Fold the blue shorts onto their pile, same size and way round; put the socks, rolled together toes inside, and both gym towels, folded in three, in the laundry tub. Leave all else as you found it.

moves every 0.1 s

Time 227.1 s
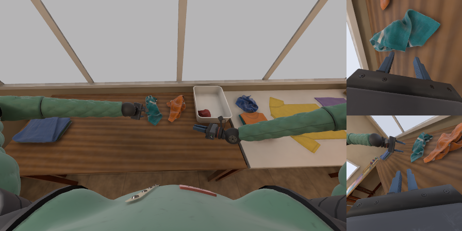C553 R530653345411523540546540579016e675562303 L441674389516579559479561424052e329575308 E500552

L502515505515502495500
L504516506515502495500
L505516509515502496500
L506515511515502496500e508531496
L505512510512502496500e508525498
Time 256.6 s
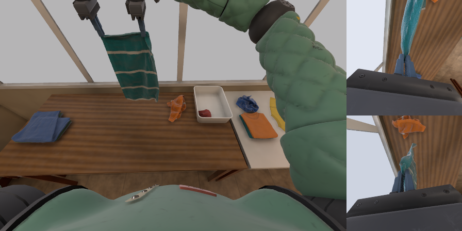C553 R462553413499598518503518402006e580529364 L412553412500599517503517401005e333511303 E500552

hold
hold
hold
hold
hold
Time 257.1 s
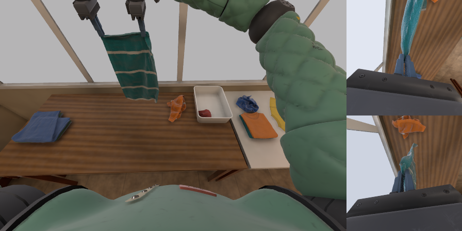C553 R462553413499598518503518402006e580529364 L412553412500599517503517401005e333511303 E500552

hold
hold
hold
hold
hold
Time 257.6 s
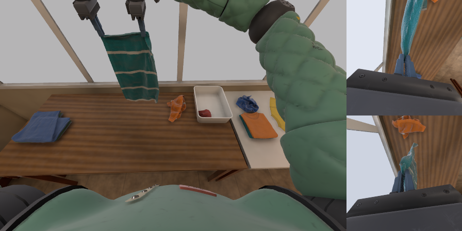C553 R462553413499598518503518402006e580529364 L412553412500599517503517401005e333511303 E500552

hold
hold
hold
hold
hold
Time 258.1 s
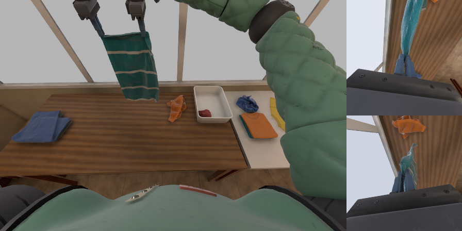C553 R462553413499598518503518402006e580529364 L412553412500599517503517401005e333511303 E500552

hold
hold
hold
hold
R502500497 L500500498
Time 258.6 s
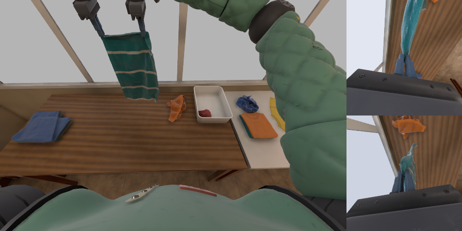C553 R462553413499598518503518402006e580529364 L412553411500599517503517401005e333511303 E500552

R501502491498500500500 L500502492499500501500
R500504484496500500500 L499504484497500501500
R499506476495500499500e496502501 L498506475495500500500e497503497
R499509469493500499500e498492499 L497509468493500500500
R499509465492500500500e500494499 L496509465492499501500
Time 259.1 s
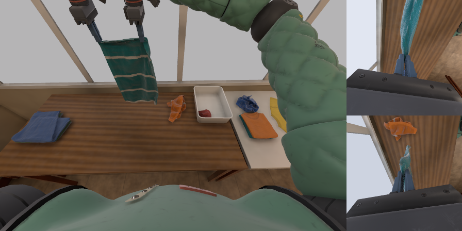C553 R461557402500600509503509400006e581528364 L410557401500600509503509400005e330512299 E500552

R500509465492500500500e498505501 L497510466492500501500
R500510466492500500500e496514503 L498510467492500500500
R500511467492500500500e496515503 L498511467492500500500
R500511467492500500500 L499511467492500500500
R501510467492500499500e498512502 L499510466492500500500
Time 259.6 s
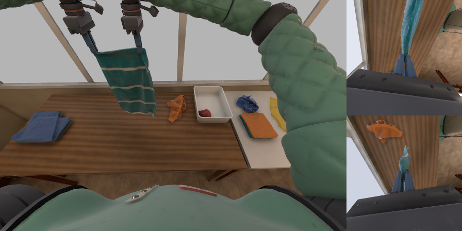C553 R461562386500600496503496400006e583531364 L409562384501600496503496400005e325515293 E500552

R501510465492500499500e499498500 L500510465492500500500
R501510465492500500500e501495499 L500510465492500500500
R502510465493500500500e501502500 L501510465492500501500
R503510466494500500500 L501510466493500501500
R503510468494500500500 L502510468494500500500
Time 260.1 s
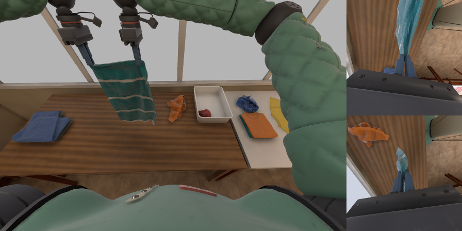C553 R461568369500599484503484401006e585530364 L409568367501599483503483402005e321519288 E500552

R502511467494500500500 L502511468495500500500e494508492
R501511467494500500500 L501511468495500500500e495506492
R502511466494500500500 L501510467495500500500
R502511466495500500500 L501510466494500500500
R502510467495500499500 L502510466494500500500
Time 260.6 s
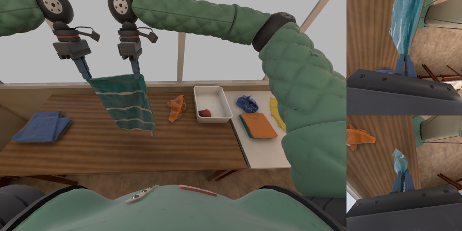C553 R461574353500597475503475403006e586536365 L410574351501597474503474403005e317524280 E500552

R503510466494500499500 L502511466494500501500
R503511466494500500500e496515502 L502511466494500501500
R502511466493500500500e497515502 L502511467494500500500
R502510467493500500500e496516502 L502510467493500500500
R502511466494500500500e496517501 L502511466494500500500
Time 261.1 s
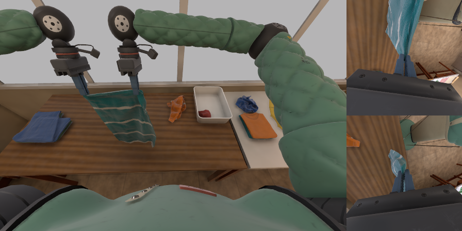C553 R462581336501594465503465406006e586543365 L410581335501593464503464407005e313529274 E500552

R502510467495500500500e496514501 L502510467496500500500e495510488
R502510467496500500500 L501510467496500500500
R502507467497500500500 L501507468
R503509472497500500500 L502508473497500500500
R502505481497500500500 L502505481497500500500
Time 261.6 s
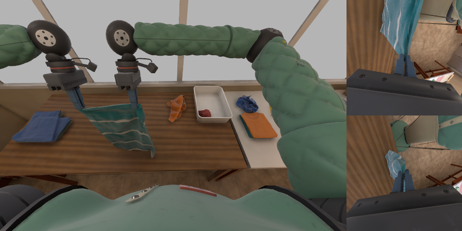C553 R463584322501591460503460409006e585547366 L411584320502591459503459409005e310534267 E500552

R502502490 L501502490
hold
hold
hold
R501499497
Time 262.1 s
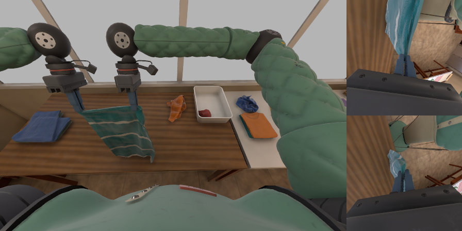C553 R462585320501591458503458409006e585548366 L411585319502591458503458409005e310535265 E500552

hold
hold
hold
hold
hold
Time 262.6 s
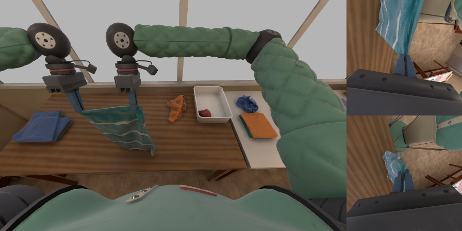C553 R462585320501591458503458409006e585548366 L411585319502591458503458409005e310535265 E500552

hold
hold
hold
hold
hold
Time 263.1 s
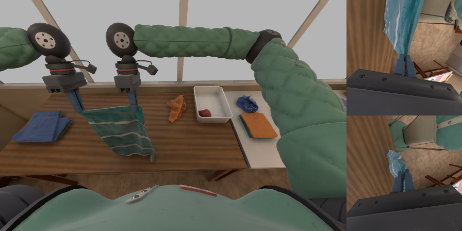C553 R462585320501591458503458409006e585548366 L411585319502591458503458409005e310535265 E500552

hold
hold
hold
hold
hold
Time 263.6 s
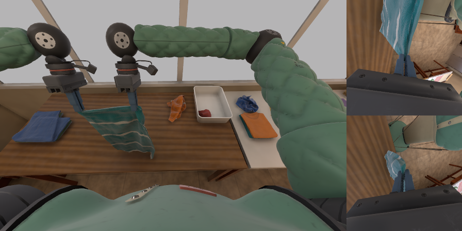C553 R462585320501591458503458409006e585548366 L411585319502591458503458409005e310535265 E500552

hold
hold
hold
hold
hold
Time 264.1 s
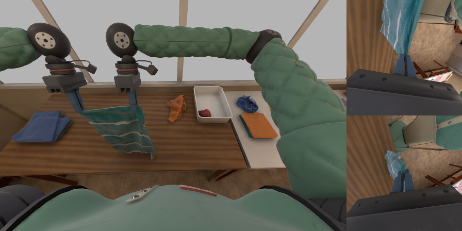C553 R462585320501591458503458409006e585548366 L411585319502591458503458409005e310535265 E500552

hold
hold
hold
hold
hold
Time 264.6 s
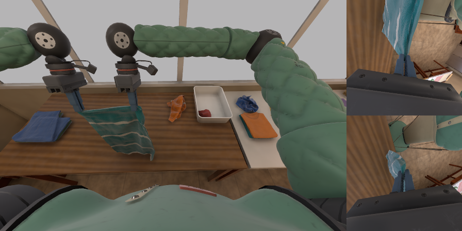C553 R462585320501591458503458409006e585548366 L411585319502591458503458409005e310535265 E500552

hold
hold
hold
hold
hold
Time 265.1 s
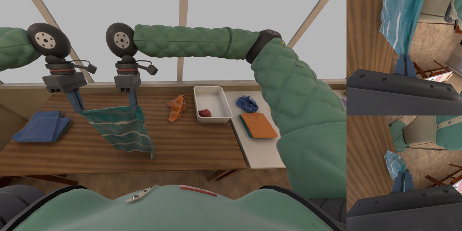C553 R462585320501591458503458409006e585548366 L411585319502591458503458409005e310535265 E500552

hold
hold
hold
hold
hold
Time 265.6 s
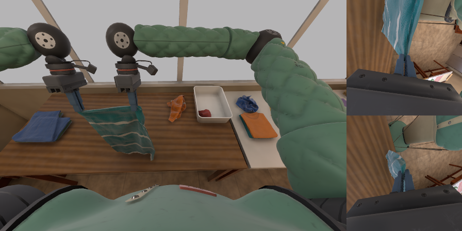C553 R462585320501591458503458409006e585548366 L411585319502591458503458409005e310535265 E500552

hold
hold
R502504503499500499500 L501504503499500501500
R501509508498500499500 L501509508
R501515514498500500500 L501514515498501500500
R501518518498500500500 L501517519498501500500
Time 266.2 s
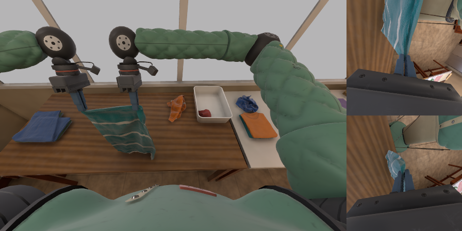C553 R462588324502590457503457410006e586551366 L411588323502590456503456410005e311534269 E500552

R501519520498500500500 L501519520498500501500
R501520520 L500520519e507496520
R501520519499500500500e500514499 L500519518499500500500
R501519518e500512499 L500519518e508499520
R502520518e498511500 L500520519
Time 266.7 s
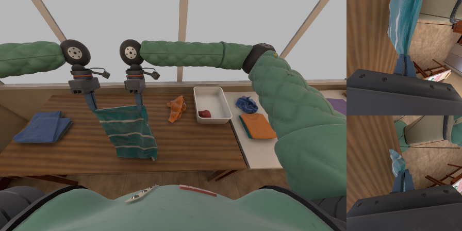C553 R462600335502589454503454411006e587559365 L410600333502589454503454411005e314533278 E500552

R501521519 L500521519
R501518521499500500500 L501518521500500500500
R501520520 L501520520
R502521519 L501520519
R501520519 L500520519500500501500e511500524
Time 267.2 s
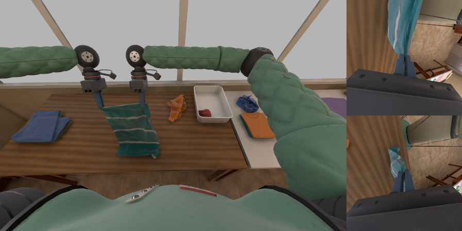C553 R462609346502588453503453412006e587563365 L410609344502588453503453412005e318534287 E500552

R501520519 L500519519
R501519519 L501519519
R501521519 L500521519
R501520519 L500521519
R501520519 L500520519
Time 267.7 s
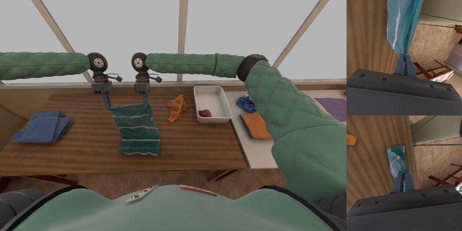C553 R461621357502588453503453412006e586569364 L410621355502588453503453412005e322536296 E500552

R501519520 L500520519e513504523
R501519519 L500520519
R501520518e491509500 L500520519
R501520518e490510500 L501520519
R500519520e488510500 L500520519
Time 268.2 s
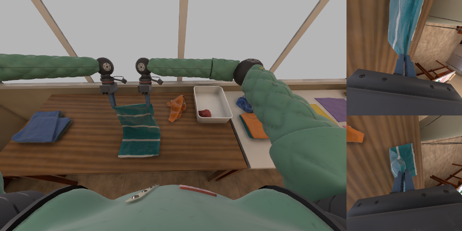C553 R461632367502588453503453412006e583573364 L409632366502588453503453412005e327538305 E500552

R500520520e487511500 L500521520
R501520520e487511500 L500520520
R501520519501500500500e486511500 L500520520501500500500
R501519519e485510500 L500520519502500500500
R500520519502501500500 L500520519
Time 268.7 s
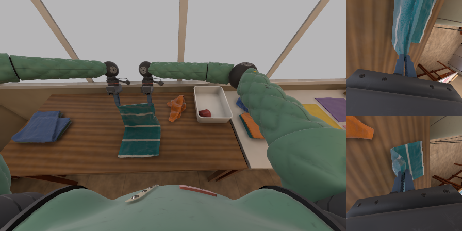C553 R461643378502589454503454411006e579578363 L409643377502589454503453412005e333542313 E500552

R501520519 L500520519502501501500
R501520519502500500500 L500520520
R501520519 L500520519502500500500e518511521
R501520519502500500500e481510500 L500520519
R501520520e480508499 L500520519502500501500
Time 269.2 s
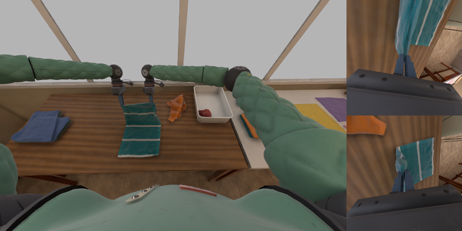C553 R460654389501590456503456410006e574582363 L409653388502589455503455411005e339546321 E500552

R501518520502500500500 L500519519
R501520519 L500521519502500501500
R500519520502500500500 L500520520502500500500
R500520521502500500500 L500520520502500500500
R501520520503500500500 L499520520503500501500
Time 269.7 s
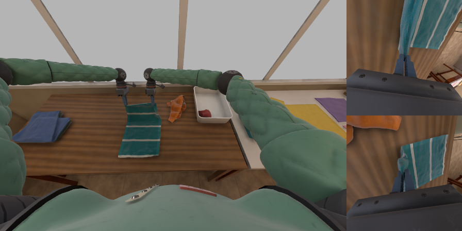C553 R460666401501591458503458409006e567586362 L408665399502591458503458409005e346553328 E500552

R501519520503500500500 L500519520
R501518520503500500500 L500519520503500500500
R501519520503500500500e471509498 L500519520503501500500
R500519520503500500500e469509497 L499519520503500501500
R500519521503500500500e467510496 L500520521503500501500
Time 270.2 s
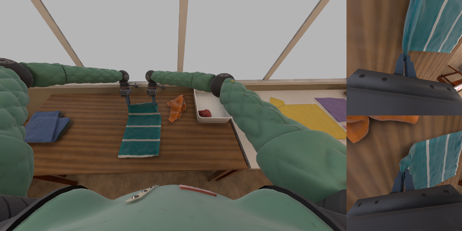C553 R460676412501592462503462408006e559590361 L408676410501592461503461408005e354560334 E500552

R500519520503500500500e465512495 L500519521503500500500
R501519521504500500500e464512494 L500520520503500500500
R501519520504500500500e462512493 L500519520504500501500
R501519520505500500500 L500519520505501501500
R501519519505500500500 L500519520505500501500
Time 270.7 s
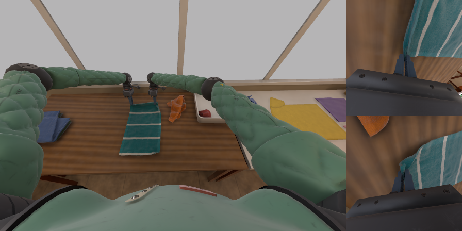C553 R459687423501594467503467406006e548594359 L408687422501594467503467406005e362568340 E500552

R501518519505500500500 L500518519505500501500e526522512
R501514515506500500500 L500514515505500501500e523518511
R502510511505500500500 L499509511505500500500e519515510
R502504504503500500500 L500504505e514512505
Le512512504
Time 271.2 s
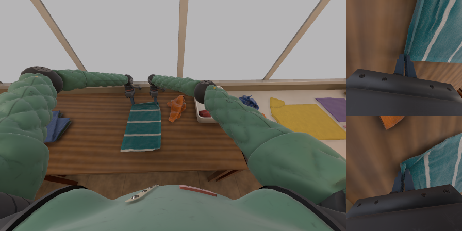C553 R459695431501596473503473404006e541596356 L407695429501596474503473404005e368572342 E500552

hold
hold
R501498500503501500500 L501498500502500501506
R501498501505503500509 L501498501504500501510
R502498502507505500500 L500498501506500501500
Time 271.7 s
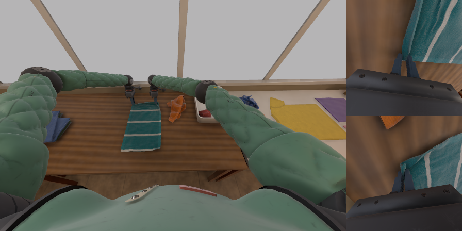C553 R459695431501597477501477403006e543596357 L407695430501597476503476403015e367572342 E500552

R500498502509506500518 L500497502507500501509
R500497503510506499500 L501497503508500500500
R501497503510506499510 L501497504508500500510
R500497504510506500500 L500498505508500500500
R501498505509506500500 L501498506507500500500
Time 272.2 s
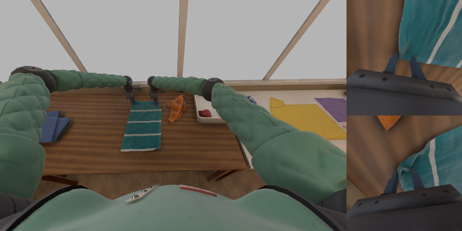C553 R459695434500600494490494401034e550594359 L407695432501599490503490401034e362570340 E500552

R502499505508508500500 L501499506505500500500
R503499505507509500503e490501499 L501498506503500501503
R504499506506509501500 L501498507
R506498508505509501500 L501498508
R509499508505510501500 L501500508
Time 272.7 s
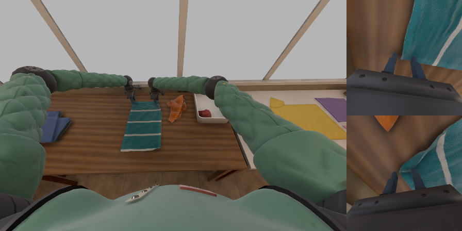C553 R460695438499600506474506404037e554592360 L407695436500600495503495400037e364570340 E500552

R509498508505510501500 L501499509
R510498508505509501500 L500499509e521513512
R510498509505507501500 L500498510
R512498509503504500500 L501498511
R513498510 L500498511
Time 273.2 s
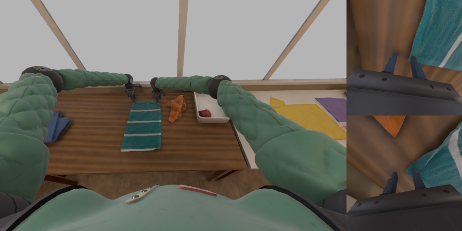C553 R465695443500599514461513409037e557591360 L407695442500600495503495400037e368572343 E500552

R514498510 L500498511
R513498509500500500503 L501498510500500500503
R511497507499498500500 L501497508
R508496504498496500505 L501495505
R504492498497494500500 L501490500
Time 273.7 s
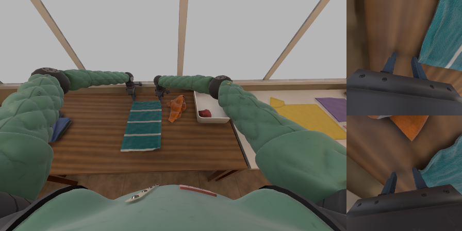C553 R470695448500599513463512408042e558592360 L406695447500600494503494400040e372574345 E500552

R500487493496492499503e484499500 L502486495501500500505
R497483491496492499500 L501483493
R496483491497493500500 L501483492e504499503
R497484491497495500500 L502483492e506497505
R497484491497495500503 L503483492500501500503
